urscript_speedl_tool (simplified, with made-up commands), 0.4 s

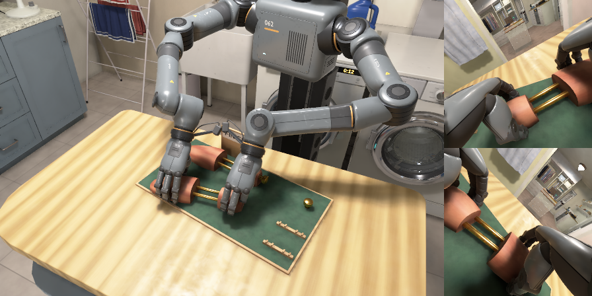R -120 673 675, -7 100 -1, -32 -4 -95, 75, tips 9 2 123, 28 94 125, 6 94 125, -17 91 121. L 27 668 623, -14 99 3, 29 1 96, 49, tips 13 -13 123, 26 -79 125, 6 -79 124, -14 -43 56. Camera 698, 0 62 79, 100 0 0

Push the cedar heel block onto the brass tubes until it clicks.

right: speedl(in_tool([-0.027, 0.001, 0.000, 0.00, 0.00, 0.00]), a=5)
right: rq_move(44)
right: set_thumb([-0.017, -0.095, 0.007])
right: set_index([0.003, 0.052, -0.002])
right: set_middle([0.000, 0.032, 0.000])
right: set_ring([0.000, 0.019, 0.000])
left: speedl(in_tool([-0.026, 0.001, -0.003, 0.00, 0.00, 0.00]), a=5)
left: rq_move(113)
left: set_thumb([-0.013, 0.091, 0.020])
left: set_index([0.003, -0.050, 0.008])
left: set_middle([0.000, -0.048, 0.013])
left: set_ring([0.000, 0.000, 0.000])
